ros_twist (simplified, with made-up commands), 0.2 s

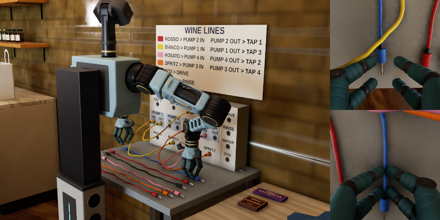R 330 -223 17, 0 0 -100, 100 -1 0, 1, tips 18 -7 133, 19 10 132, -19 10 132, -19 -9 132. L 347 304 52, -1 0 -100, -100 3 0, 23, tips 19 20 131, 19 -19 131, -19 -19 131, -19 19 131. Base. Camera -872 -1325 663, 67 71 -21, 73 -68 1

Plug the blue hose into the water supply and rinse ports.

right_twist: {linear: {x: 0.000, y: 0.000, z: 0.000}, angular: {x: 0.00, y: 0.00, z: 0.00}}
right_gripper: {position: 0.000}
right_thumb: {thumb_x: 0.000, thumb_y: 0.000, thumb_z: 0.000}
right_index: {index_x: 0.000, index_y: 0.000, index_z: 0.000}
right_middle: {middle_x: 0.000, middle_y: 0.000, middle_z: 0.000}
right_ring: {ring_x: 0.000, ring_y: 0.000, ring_z: 0.000}
left_twist: {linear: {x: 0.013, y: -0.004, z: -0.091}, angular: {x: 0.00, y: 0.00, z: 0.05}}
left_gripper: {position: 0.024}
left_thumb: {thumb_x: 0.000, thumb_y: 0.000, thumb_z: 0.000}
left_index: {index_x: 0.000, index_y: 0.000, index_z: 0.000}
left_middle: {middle_x: 0.000, middle_y: 0.000, middle_z: 0.000}
left_ring: {ring_x: 0.000, ring_y: 0.000, ring_z: 0.000}
cmd_vel: {linear: {x: 0.000, y: 0.000}, angular: {z: 0.00}}
